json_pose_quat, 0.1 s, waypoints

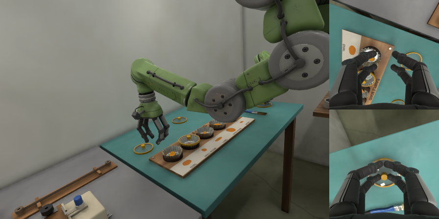R 371 -535 27, -2 -9 -100, -97 22 0, 0, tips 18 -10 144, 18 7 143, -18 14 146, -18 -15 145. L 461 256 101, 0 0 -100, 95 30 0, 34, tips 19 25 146, 18 -25 146, -18 -25 147, -18 25 147. Base. Camera -82 623 413, 74 -60 -30, -66 -74 -15
{"right": {"position": [0.371, -0.535, 0.027], "rotation": [0.036, 0.622, -0.782, 0.028], "gripper": 0.000, "thumb": [0.018, -0.010, 0.144], "index": [0.018, 0.007, 0.143], "middle": [-0.018, 0.014, 0.146], "ring": [-0.018, -0.015, 0.145]}, "left": {"position": [0.461, 0.256, 0.101], "rotation": [0.001, 0.591, 0.807, 0.001], "gripper": 0.034, "thumb": [0.019, 0.025, 0.146], "index": [0.018, -0.025, 0.146], "middle": [-0.018, -0.025, 0.147], "ring": [-0.018, 0.025, 0.147]}, "base": [0.000, 0.000, 0.000]}

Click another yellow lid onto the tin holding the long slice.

{"right": {"position": [0.373, -0.526, 0.072], "rotation": [0.036, 0.626, -0.779, 0.029], "thumb": [0.018, -0.007, 0.143], "index": [0.018, 0.004, 0.142], "middle": [-0.018, 0.003, 0.141], "ring": [-0.018, -0.003, 0.141]}, "left": {"rotation": [0.000, 0.591, 0.807, 0.002]}, "base": [0.001, 0.000, 0.000]}
